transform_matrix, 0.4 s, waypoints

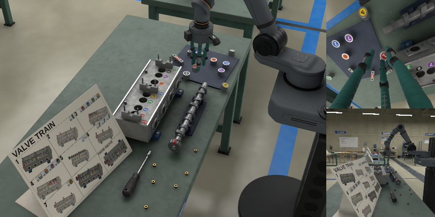R 505 -106 109, 1 -1 -100, -28 96 -1, 37. Base. Camera 62 1521 1320, 26 -70 -66, -94 -35 1
matrix: -0.960 -0.280 0.006 0.505 -0.280 0.960 -0.006 -0.106 -0.004 -0.007 -1.000 0.109; gripper: 0.037
base: 0.000 0.000 0.000

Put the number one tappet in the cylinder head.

matrix: -0.870 -0.492 0.004 0.544 -0.492 0.870 0.004 0.006 -0.006 0.001 -1.000 0.204; gripper: 0.030
